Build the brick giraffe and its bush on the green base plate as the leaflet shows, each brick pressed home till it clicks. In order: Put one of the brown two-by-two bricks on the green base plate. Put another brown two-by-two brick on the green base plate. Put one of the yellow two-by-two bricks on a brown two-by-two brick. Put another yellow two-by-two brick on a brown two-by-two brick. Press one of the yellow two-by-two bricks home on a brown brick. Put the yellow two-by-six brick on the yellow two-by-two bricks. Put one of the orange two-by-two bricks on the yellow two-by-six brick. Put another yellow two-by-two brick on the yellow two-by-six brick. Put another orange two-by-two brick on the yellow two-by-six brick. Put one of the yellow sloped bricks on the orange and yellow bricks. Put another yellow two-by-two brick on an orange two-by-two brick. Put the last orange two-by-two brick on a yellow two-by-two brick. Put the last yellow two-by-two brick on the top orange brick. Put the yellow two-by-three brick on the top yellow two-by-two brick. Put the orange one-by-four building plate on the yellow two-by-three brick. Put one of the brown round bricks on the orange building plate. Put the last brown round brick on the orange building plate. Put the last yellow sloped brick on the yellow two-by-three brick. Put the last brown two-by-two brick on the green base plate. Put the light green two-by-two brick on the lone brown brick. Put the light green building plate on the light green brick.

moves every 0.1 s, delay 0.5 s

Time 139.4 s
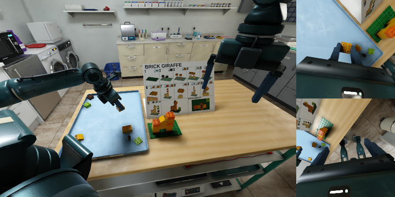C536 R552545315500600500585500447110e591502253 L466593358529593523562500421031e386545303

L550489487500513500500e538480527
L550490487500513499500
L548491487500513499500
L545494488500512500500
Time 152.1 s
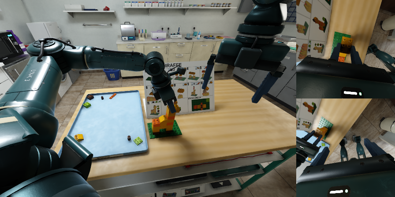C536 R552545315500600500585500447110e591502252 L523582344538592507516501401031e428526335

hold
hold
L496494501
L487482503500499500500e489493494
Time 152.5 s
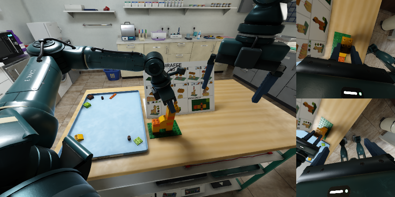C536 R552545315500600500585500447110e591502252 L523582344538592507516501401031e428526335

L476477510500496501486e479493490
L466483520500491502500e473499488
L460493528499488502500
L459502532499487502500
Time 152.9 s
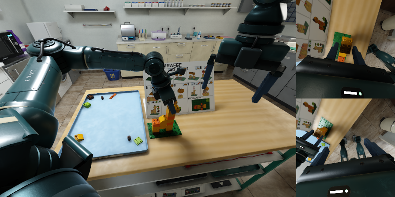C536 R552545315500600500585500447110e591502252 L523582344538592507516501401044e428526335

L460507533500487502500
L461510534500487502500
L461512534499487502500
L462513533499487501500e486507491
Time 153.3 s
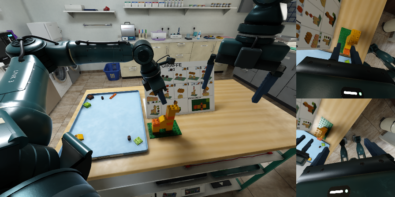C536 R552545315500600500585500447110e591502252 L511574350536593510525501403030e420525331

L462514533500487501500e487505491
L463514534500487502500
L463516534499487502500
L463517534499487502500
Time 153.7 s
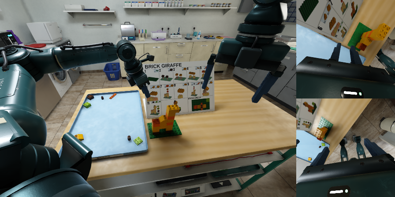C536 R552545315500600501585500447110e591502252 L493577364531594515543500410030e409530326

L463517533499487502500
L463517533499487501500
L464518533499487501500
L464519533499487501500
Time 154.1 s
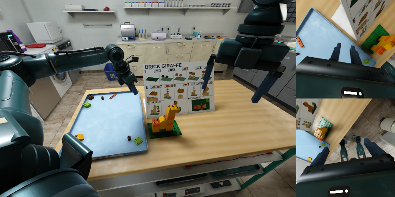C536 R552545315500600501585500447110e591502252 L477584379526595519560500420030e404533323

L465519533499488502500e510500507
L465520533499487502500e514499510
L467519532500487501500
L468521531499488501500
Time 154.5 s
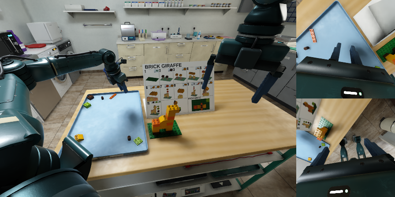C536 R552545315500600501585500447110e591502252 L460591393520596522575499433030e403536322

L474520526499491501500
L483518519500495501500
L491512512501498500500
L497505505501499500500
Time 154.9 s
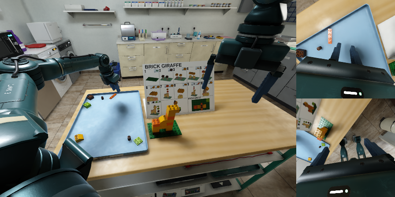C536 R552545315500600501585500447110e591502252 L445600407514596523586500449030e407537326

hold
hold
hold
L500506501
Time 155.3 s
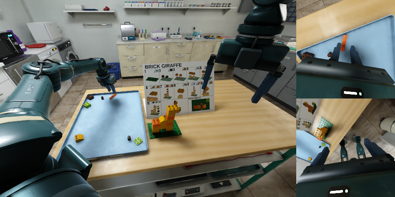C536 R552545315500600500585500447110e591502252 L435608417510597523591500459030e416540331

L501513502500501500500
L501520501
L500523500
L500518500
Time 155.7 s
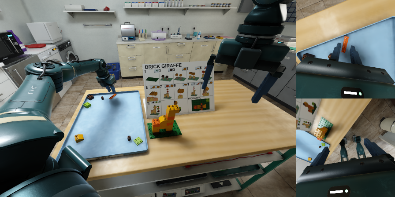C536 R552545315500600500585500447110e591502252 L434609418510597524591500460030e417541332

L501509500
L501503500
L500501499499500500500
hold
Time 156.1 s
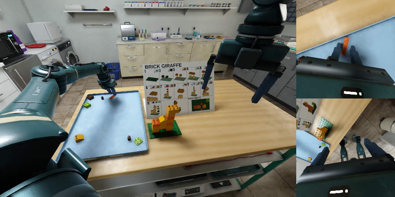C536 R552545315500600500585500447110e591502252 L434615418511597524591500459030e419544333

L500501500500500500471
hold
hold
hold
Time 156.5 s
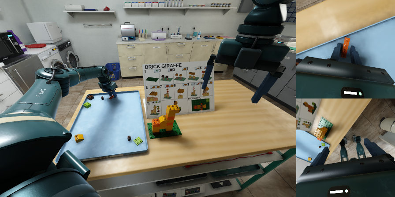C536 R552545315500600501585500447110e591502253 L435618419511596524591500459029e420546333

hold
hold
L501494498
L504486495500498500500
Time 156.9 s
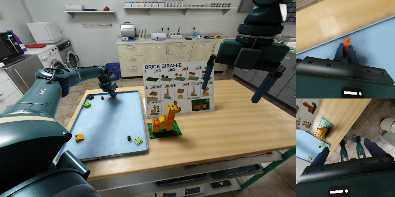C536 R552545315500600500585500447110e591502253 L435618418511597524591500459015e420546333

Re500501500 L512481486500495500500e482482491
L519481475500493500500e476480486
L525487466500490499500
L528495462499488499500
L528504461499488499500
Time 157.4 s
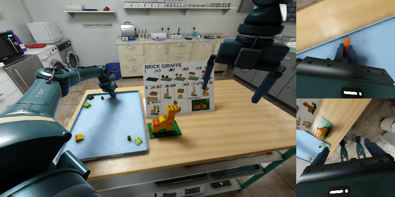C536 R552545315500600500585500447110e591502252 L435618418510597524591500459015e420546333

L526511464500489499500
L520516473500491500500
L512516483499494500500
L506513492
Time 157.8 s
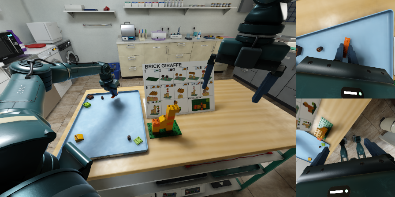C536 R552544315500600500585500447110e591502253 L442610408508597525595500469015e410538328

L502508498
L500504500
hold
hold
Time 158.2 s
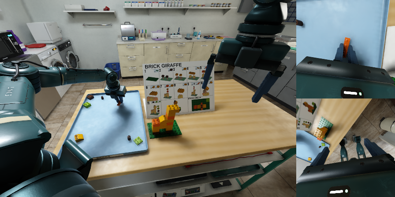C536 R552544315500600500585500447110e591502253 L453614394504596526599500485015e405539325

hold
L500500500500500500515
hold
hold
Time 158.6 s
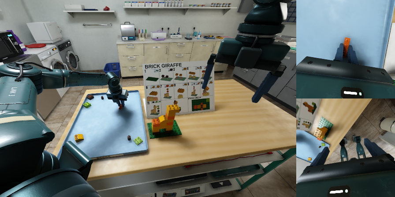C536 R552544315500600500585500447110e591502252 L454618392503597525599500487015e406539325

hold
L500495500500503500500
L500486501501509500500
L501484501502516499500e493495494
L501489500502524499500
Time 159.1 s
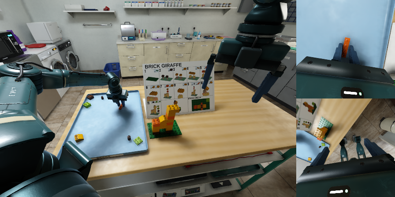C536 R552544315500600500585500447110e591502252 L454618392503597525599500487029e406539325

L502493500502529500500
L501495500502530500500
L502494499502530499500
L501494499501530499500
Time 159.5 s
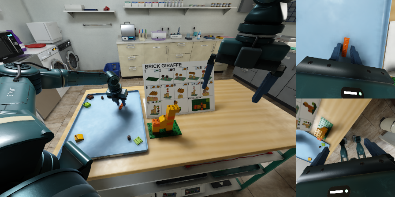C536 R552544315500600500585500447110e591502252 L454615392505597526598500481030e405539324

L501494499501530498500
L501495499501530498500
L500495499501530498500
L500494499501531498500
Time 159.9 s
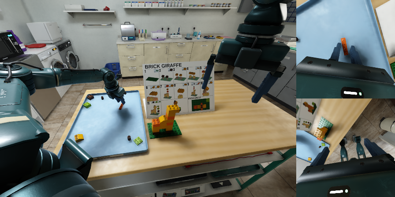C536 R552545315500600500585500447110e591502252 L455612392516596524583500444030e402539322

L500495498501531498500e508498506
L499495498501531498500e510498509
L499498499500526499540e511498508
L500505500500518499540
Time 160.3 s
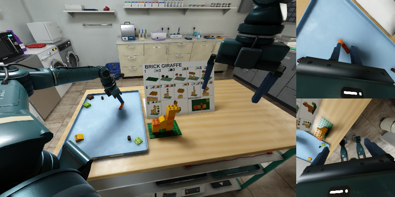C536 R552545315500600500585500447110e591502252 L455609391528595516550499413030e401540321

L501506501500511499540
L500503500500505500537
L500500500
hold
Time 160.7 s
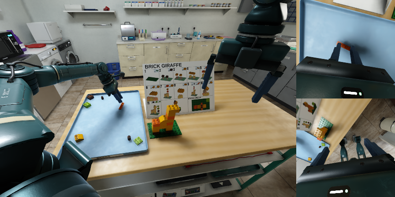C536 R552545315500600500585500447110e591502252 L455606391537593500501500400030e405539324

hold
hold
hold
L501509499
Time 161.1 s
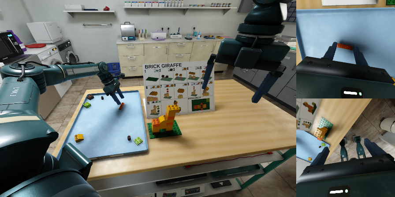C536 R552545315500600500585500447110e591502252 L456608391537593495487500401058e408540326

L501517499
L501521499
L501519500
L500514500
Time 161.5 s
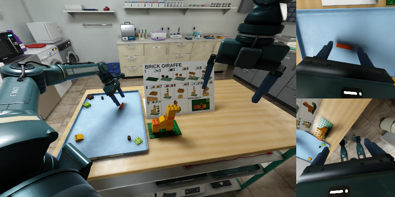C536 R552545315500600500585500447110e591502252 L456608391537593495487500401077e408540326

L500508500
hold
hold
L500500500500500500460
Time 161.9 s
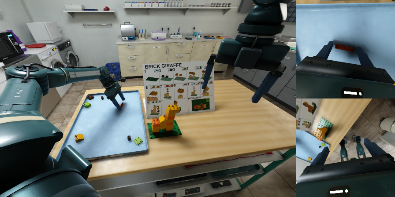C536 R552545315500600500585500447110e591502252 L456615390537593495487500401077e408542327

L500500500500500500460
L500500500500500500460
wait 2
L500500500500500500460
L500500500500500500460
L499500500500500500490
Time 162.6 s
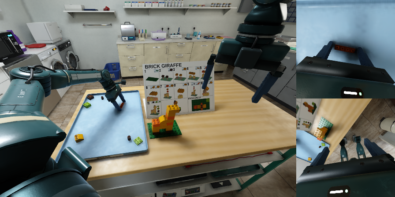C536 R552545315500600500585500447110e591502252 L456618391537593495487500401077e409543327

L499500500500500500490
L500500500500500500490
hold
hold
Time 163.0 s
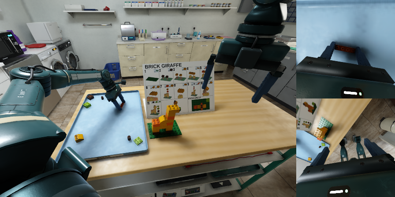C536 R552545315500600500585500447110e591502252 L456618391537593495487500401063e409543327

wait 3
L506485495
L513469490500499500500
L522463483500497500500
L529464476500496500500
L534466473500495500500e492490493
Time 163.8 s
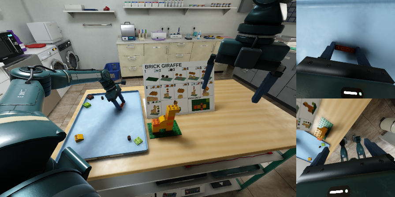C536 R552545315500600500585500447110e591502252 L456618390537593495487500401063e409543327

L535468472500495499500e496489496
L536469472499495499500
L536471471499495500500
L538472471500495500500
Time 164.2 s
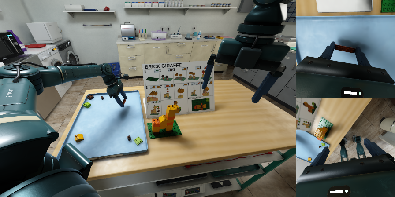C536 R552545315500600500585500447110e591502253 L463606385537593496490500401063e406540325

L538473471500495499500
L539474470499494499500
L539475470499494499500e516485509
L540477470500495500500e522481511
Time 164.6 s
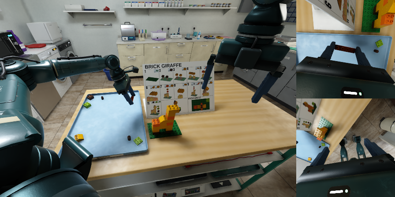C536 R552545315500600500585500447110e591502253 L479592373537593499498500400063e403536322

L541479470500495500500e524480511
L541484471499495499500e530482512
L539490474499496499500e531484511
L531502482499497499500e526490509
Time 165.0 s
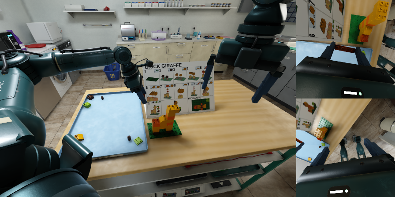C536 R552545315500600500585500447110e591502253 L495580360537593502506500400063e407532325

L521511491
L510512497
L503507500500500500500
L500503500
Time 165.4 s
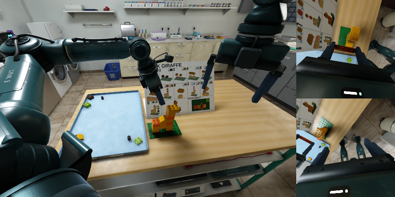C536 R552545315500600500585500447110e591502253 L515572346537593505514500401063e421522331

hold
hold
hold
L501502500500500501500
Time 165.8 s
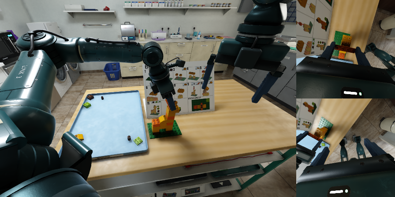C536 R552545315500600500585500447110e591502252 L521576344537593506516500401063e426522333

L502503500500501502500
L501504500
L500504500
L500503500
L500504500
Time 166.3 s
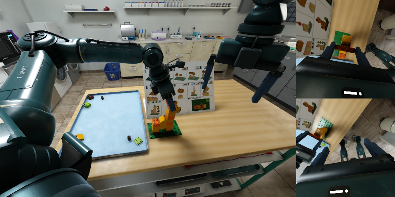C536 R552545315500600500585500447110e591502252 L521576344537593506516500401063e426522333

L501507500
L501509499
L501510499
L500510500
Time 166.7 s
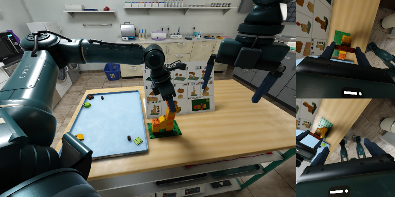C536 R552545315500600500585500447110e591502252 L521578344535593505515500401063e428522334

L500507500
L499504500
hold
hold
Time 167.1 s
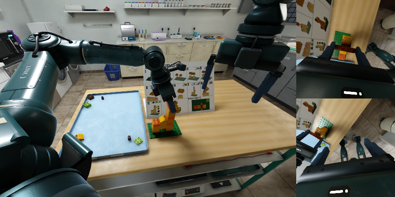C536 R552545315500600501585500447110e592502253 L522578344536593506515501401063e428522334

hold
L500500499
L500497499
L500496500
hold
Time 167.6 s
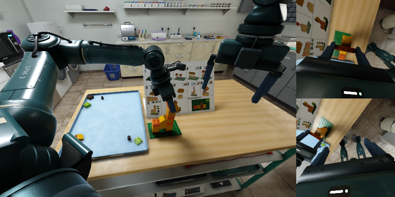C536 R552545315500600500585500447110e591502253 L522578344536593506515500401063e428522334

hold
hold
hold
L500501500
L501501500
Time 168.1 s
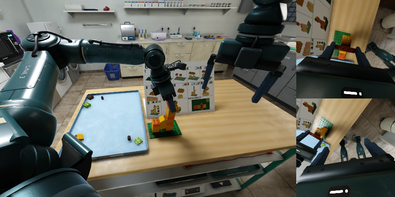C536 R552545315500600500585500447110e591502252 L521577344535593505515500401063e428522334

hold
L501501500
L500502500
L500503500
L500504500
L501507500
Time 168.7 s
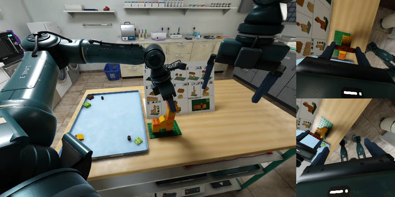C536 R552545315500600500585500447110e591502252 L522577344535593505515500401063e428522334

L501510500500500501500e503499501
L501510500
L500508500
L500505500
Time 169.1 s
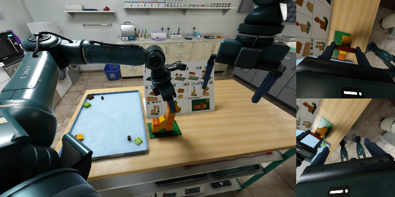C536 R552545315500600500585500447110e591502252 L522578344535593505515500401063e428522334

L499501500
hold
hold
L500501500500500500500
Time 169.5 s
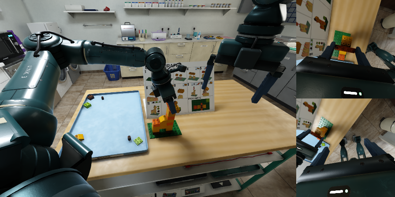C536 R552545315500600501585500447110e592502253 L522579344535593506515501401063e429522334

hold
L500501500500500500512
hold
L500500500
hold
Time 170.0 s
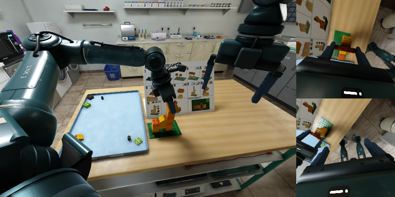C536 R552545315500600500585500447110e591502253 L522579344535594506515500401063e428522334

L498498500
L488494498500499501500
L476492496499496503460
L466501494498488509460
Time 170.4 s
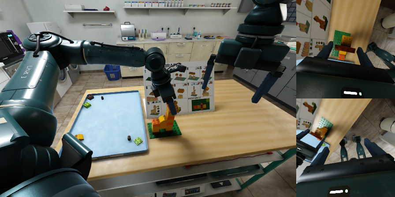C536 R552545315500600500585500447110e591502252 L522580344535594506515500401075e428522334

L461514493496480515460
L461521493494477517467
L462524493492476517500e499499499
L463525491491476517500
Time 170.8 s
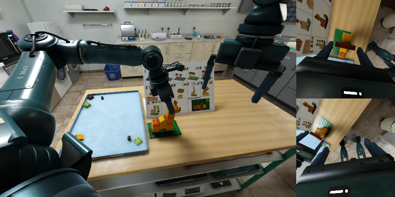C536 R552545315500600500585500447110e591502252 L518578343534594506516500401074e426522333

L465525490490476516500
L465526489488476515500
L466527489487476513500
L468527489486477512500
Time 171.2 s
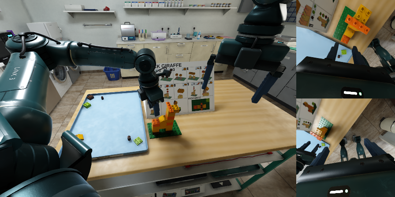C536 R552545315500600500585500447110e591502252 L502584340512599505544500410038e421522331

L471526489485478510500e491519499
L478524490489484507500e489519498
L484520492495492503500e491512497
L492511495498497501500
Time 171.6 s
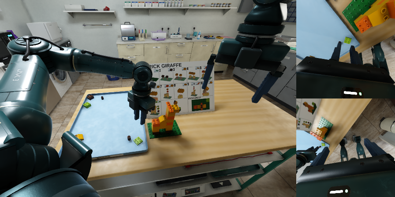C536 R552545315500600500585500447110e591502252 L485596335488598486576500436028e419526331

hold
L500501500
hold
L500500500
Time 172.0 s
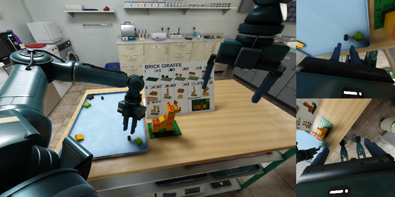C536 R552545315500600500585500447110e591502252 L475606331484593467589500455028e416532330

hold
L502504500500500500492
L503512500
L503518500
L502520500e503511503
